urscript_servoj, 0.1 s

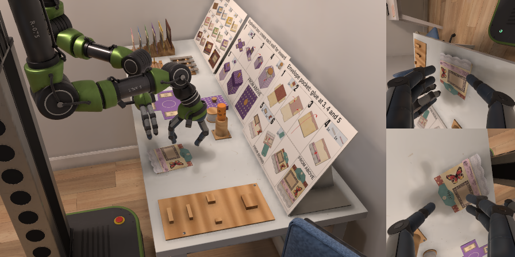R joints -18 -5 95 -16 -66 -143, 431 -121 851, -20 6 -98, -94 25 21, 58, tips 0 -38 146, 12 37 147, -12 37 147. L joints -38 -13 99 3 -83 -45, 323 -64 856, 8 -69 -72, -9 71 -70, 58, tips 0 38 145, 12 -36 146, -12 -37 147. Torso joints 761. Base. Camera 260 -1128 1609, 16 80 -57, 98 -21 -3
servoj([-0.3134, -0.0941, 1.6546, -0.2832, -1.1553, -2.5023]) # right
rq_move(138) # right
set_thumb([0.000, -0.038, 0.146]) # right
set_index([0.012, 0.037, 0.147]) # right
set_middle([-0.012, 0.037, 0.147]) # right
servoj([-0.6689, -0.2268, 1.7244, 0.0504, -1.4467, -0.7869]) # left
rq_move(138) # left
set_thumb([0.000, 0.038, 0.145]) # left
set_index([0.012, -0.036, 0.146]) # left
set_middle([-0.012, -0.037, 0.147]) # left
set_torso([0.761])
set_base([0.000, 0.000, 0.0000])

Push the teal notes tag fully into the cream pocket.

servoj([-0.1849, -0.1287, 1.8056, -0.2177, -1.2384, -2.6680]) # right
rq_move(114) # right
set_thumb([0.000, -0.044, 0.146]) # right
set_index([0.012, 0.043, 0.147]) # right
set_middle([-0.012, 0.043, 0.146]) # right
servoj([-0.5520, -0.2991, 1.8990, 0.0554, -1.5560, -0.8990]) # left
rq_move(113) # left
set_thumb([0.000, 0.044, 0.145]) # left
set_index([0.012, -0.043, 0.146]) # left
set_middle([-0.012, -0.043, 0.147]) # left
set_base([0.000, 0.000, 0.0003])
